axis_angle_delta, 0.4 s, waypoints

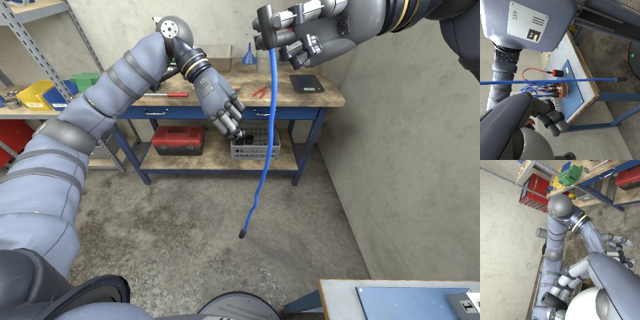R 382 47 584, -79 61 1, 53 69 -50, 11, tips 16 33 124, 24 58 125, 7 59 125, -10 43 56, -22 42 51. L 471 117 361, 27 -52 -82, 89 46 0, 29, tips 15 -25 125, 24 -69 125, 6 -69 125, -10 -40 66, -22 -39 60. Base. Camera 127 20 638, 65 16 -74, 24 -97 0

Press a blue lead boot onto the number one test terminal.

right position: 0.0 -0.2 0.0; gripper: 0.0; thumb: 0.2 2.1 -0.8; index: -0.2 -0.9 -0.3; middle: -0.2 -1.0 -0.5; ring: 0.0 -0.1 0.0; little: 0.0 0.0 0.0
left position: 0.0 -0.2 0.0; rotation: 0.97 -0.22 0.12 0.1; gripper: 2.9; thumb: 0.0 0.0 0.0; index: 0.0 -0.1 0.0; middle: 0.0 0.0 0.0; ring: 0.0 0.0 0.0; little: 0.1 0.0 0.0
base: -1.3 0.1 -11.7
